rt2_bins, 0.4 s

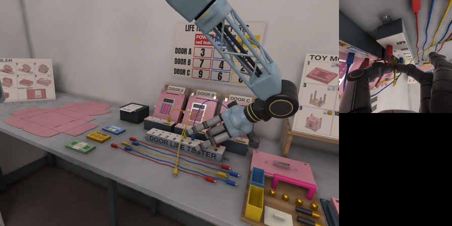R 721 398 86, -33 65 -68, -91 -40 6, 4, tips 0 -17 159, 30 94 176, 0 11 160, -30 105 172. Base. Camera 375 -188 402, 27 90 -34, 96 -27 5

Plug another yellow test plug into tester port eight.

0 127 128 126 128 128 128 255 128 122 132 128 127 128 128 138 136 128 127 128 128 128 128
